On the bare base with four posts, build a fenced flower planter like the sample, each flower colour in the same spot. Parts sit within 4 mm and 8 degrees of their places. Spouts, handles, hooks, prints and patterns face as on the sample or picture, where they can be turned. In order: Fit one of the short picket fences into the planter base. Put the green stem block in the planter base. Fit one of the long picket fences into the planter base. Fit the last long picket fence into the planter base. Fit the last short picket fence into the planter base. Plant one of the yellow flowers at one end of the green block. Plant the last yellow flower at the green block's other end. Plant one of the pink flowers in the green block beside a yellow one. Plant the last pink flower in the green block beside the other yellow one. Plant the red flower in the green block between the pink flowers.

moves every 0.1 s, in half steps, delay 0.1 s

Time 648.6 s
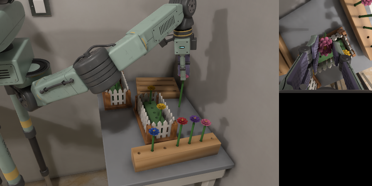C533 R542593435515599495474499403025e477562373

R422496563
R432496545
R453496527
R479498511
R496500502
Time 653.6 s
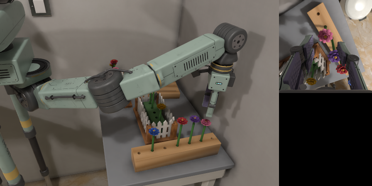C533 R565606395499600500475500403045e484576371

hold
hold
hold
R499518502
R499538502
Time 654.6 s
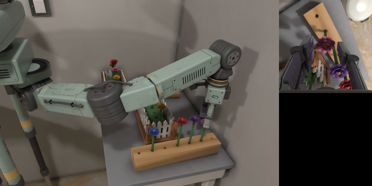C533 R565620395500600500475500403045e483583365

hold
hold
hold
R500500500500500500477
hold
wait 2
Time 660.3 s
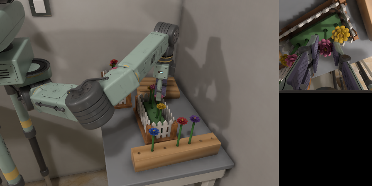C533 R525615426499600500475500403025e473577356

R500498500
R500492500
R500472500
R501454498
R503448490500498500500
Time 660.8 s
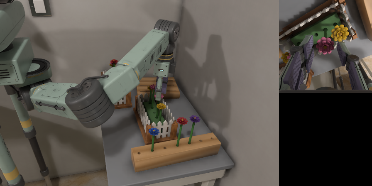C533 R525610426499600500475500403045e473575357

R508458479500496500500
R521476450500488500500
R536490421500482500500e483506478
R544500401498478499500
R546502397499476497500e473500474
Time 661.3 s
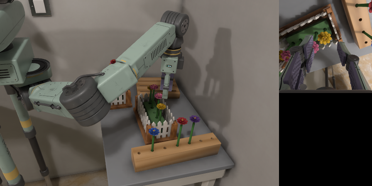C533 R533604409499600500488500401045e470574354

R545504396499476497500e471492478
R542504401499478497500e480496483
R535510420
R526516446
R514512473
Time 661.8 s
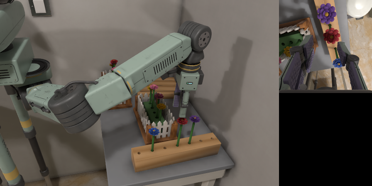C533 R541606390500600501500501400045e466575349

hold
R500500500
hold
R500504500
R499518502500498500500
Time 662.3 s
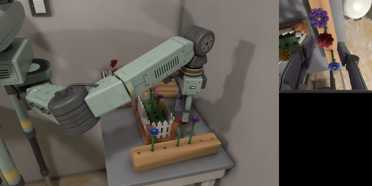C533 R542607389500600500500500400045e466576349

R499534502
R500540500
R500534500
R499520502
hold
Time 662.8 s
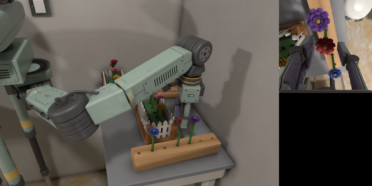C533 R541614389500600500501500400045e465580347

hold
hold
R500500500500500500476
hold
hold
hold
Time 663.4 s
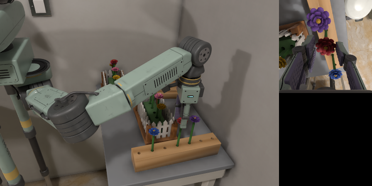C533 R541614389500600500501500400033e465580347

hold
hold
hold
hold
R500484500
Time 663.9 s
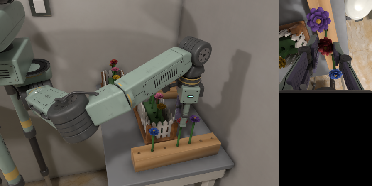C533 R541614389500600500501500400024e465580347

R501460498
R500432500
R500414500
R496412502
R493426507
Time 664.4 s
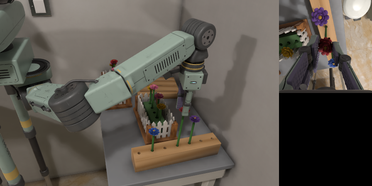C533 R541596389500600500501500400024e466572352

R484446518
R472456530
R455468543
R439474554
R426482563
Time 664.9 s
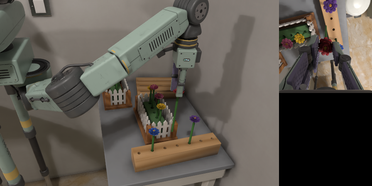C533 R530586399501600500501500400024e464566353

R420488570e476480493
R419494572e477480495
R419498575e484482500
R424502578e491482506
R433500583e500478516
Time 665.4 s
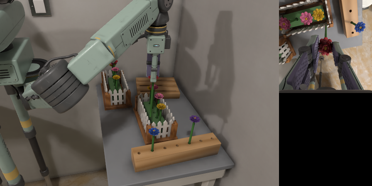C533 R510585418501600499501499400024e459560353

R451500580e509478527
R473500570
R491502549
R500502523
hold
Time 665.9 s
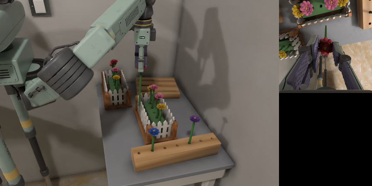C533 R505585431500600500501500400024e462557359

hold
R529500506
R557504514
R575514520502500501500
R573524519
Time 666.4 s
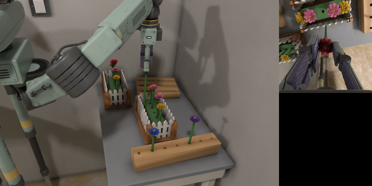C533 R515586433499600500501500400024e467558363

R553538513e526514516
R531548507
R512546503
R504536500
R500528500
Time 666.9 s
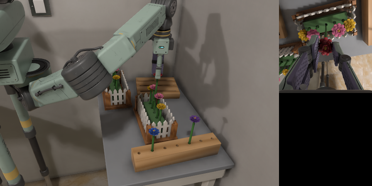C533 R522597435500600501501501400024e472562364

R500524500
R500526500
R500530500
R500540500
R500554500
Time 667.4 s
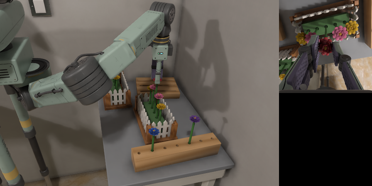C533 R522602435501600501501501400024e472564363

R503556499
R501548498
R501534498
hold
R503512499
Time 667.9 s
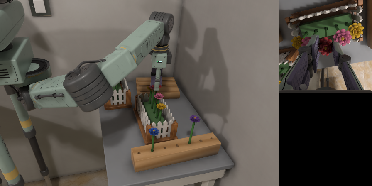C533 R522608435501600501501501400024e473567361

R502504501
hold
R500504500
hold
hold
R500502500501502503523
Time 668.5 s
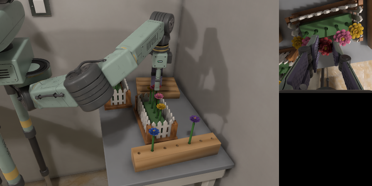C533 R522608435500600501501501400024e473567361

hold
R501500498500500500500
R501492498
R500474500
R499458502
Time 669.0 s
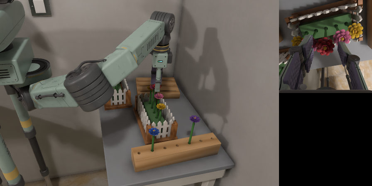C533 R522605435500600501500501400047e473567362

R496454500e491474511
R488458497
R467464492
R442472488
R422480485
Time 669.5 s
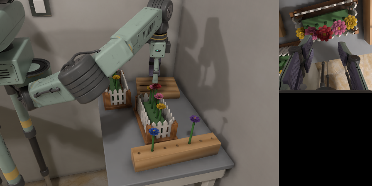C533 R516596433500600501501501400047e468562361

R416484484
R427488486
R446492488e469494479
R471498494
hold
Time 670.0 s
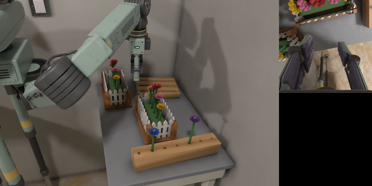C533 R500594430501600501501501400047e459560354

hold
hold
hold
hold
hold
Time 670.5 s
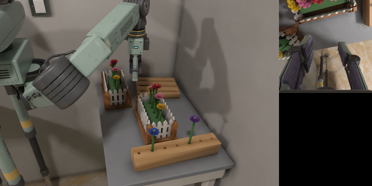C533 R500594430500600501501501400047e459560354

hold
hold
hold
hold
hold
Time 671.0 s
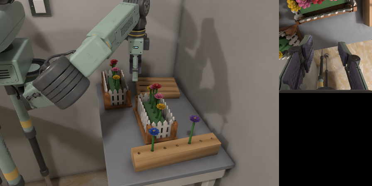C533 R500594430500600501501501400047e460560354

done
